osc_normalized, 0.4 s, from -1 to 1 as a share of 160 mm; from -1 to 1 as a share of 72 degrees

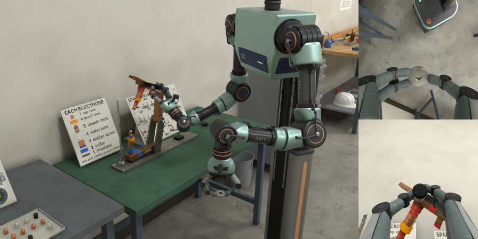R 422 -413 414, 40 -65 65, -87 -48 6, 14, tips 0 -14 144, 12 15 147, -12 19 147. L 412 332 236, 0 0 -100, -86 51 0, 28, tips 0 25 130, 12 -21 131, -12 -20 131. Base. Camera 906 1332 940, -31 -88 -36, -94 33 -1

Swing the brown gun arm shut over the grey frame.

[0.308, 0.177, -0.249, -0.109, 0.198, 0.002, 1.00, 0.000, 0.000, 0.000, 0.000, 0.000, 0.000, 0.000, 0.000, 0.000, 0.000, 0.000, 0.000, 0.000, 0.000, 0.000, 0.79, 0.000, 0.000, 0.000, 0.000, 0.000, 0.000, 0.000, 0.000, 0.000, 0.000, 0.000, 0.000]
